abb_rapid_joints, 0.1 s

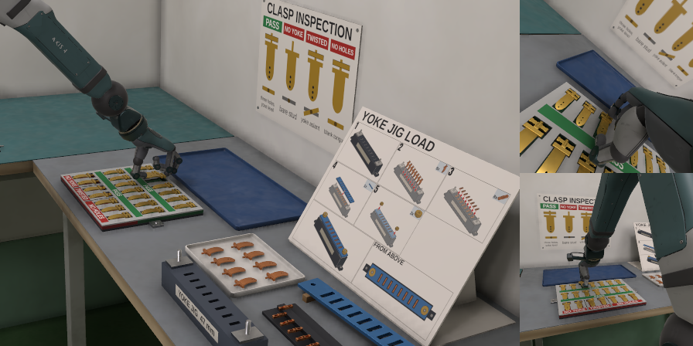R joints 64 20 118 5 6, 310 -469 18, 6 2 -100, 37 -93 0, 25, tips 17 19 107, 16 74 108, 6 44 65. Torso joints 475. Base. Camera -1359 -509 672, 93 -11 -35, -10 -99 6
MoveAbsJ [64.0,20.1,118.0,4.9,5.8], vmax, fine, tool0;
g_MoveTo 25.3;
Set_thumb [16.7,18.8,106.6];
Set_index [16.3,74.5,107.6];
Set_middle [6.2,43.7,65.0];
Set_torso [475.0];
Set_base [0.0,0.0,0.0];

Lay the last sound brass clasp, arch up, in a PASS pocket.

MoveAbsJ [64.3,20.6,118.0,4.3,5.5], vmax, fine, tool0;
g_MoveTo 10.4;
Set_thumb [16.6,22.1,105.5];
Set_index [17.4,70.6,106.7];
Set_middle [6.2,43.8,64.9];
